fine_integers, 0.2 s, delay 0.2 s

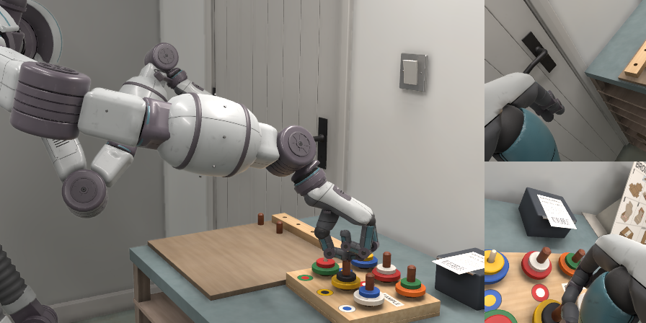R 864 -475 85, 1 0 -100, 96 -29 1, 0, tips 24 48 130, 28 64 131, 9 54 84. L 556 219 206, 1 0 -100, -100 0 -1, 119, tips 21 13 152, 30 -130 154, 6 -130 154. Base. Camera 634 -1710 571, 2 97 -22, 100 -2 0
86387,-47538,8550,25224,18656,139,0,2352,4778,12954,2845,6409,13143,903,5427,8371,55613,21922,20638,-22202,22165,-75,11900,2139,1349,15195,2992,-12957,15361,575,-13008,15449,0,0,0

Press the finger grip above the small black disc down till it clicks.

86014,-47156,9540,25277,18635,-203,920,2407,3622,13338,2590,8033,13516,879,5426,9210,56103,21703,20652,-22202,22165,-22,11900,2139,1349,15195,2992,-12957,15361,575,-13007,15449,-27,14,2
